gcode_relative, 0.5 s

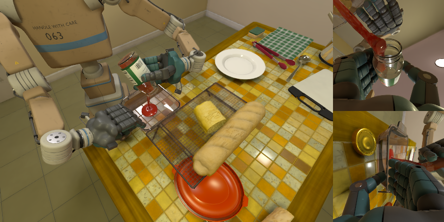R 552 192 60, -39 77 -50, -22 45 86, 5, tips 0 -21 179, 43 10 183, 14 10 183, -14 10 183, -43 10 183. L 475 271 211, 27 -94 19, 80 33 50, 67, tips 0 48 180, 43 -45 184, 14 -45 184, -14 -45 184, -43 -45 184. Camera 911 241 588, -56 14 -81, 30 95 -4

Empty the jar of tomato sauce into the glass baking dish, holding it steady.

T1 G91 G1 X0.0 Y0.0 Z0.0 A0.0 B0.0 C0.0 S0.0
T2 G91 G1 X6.9 Y7.3 Z7.8 A-4.6 B6.3 C-1.7 S51.9
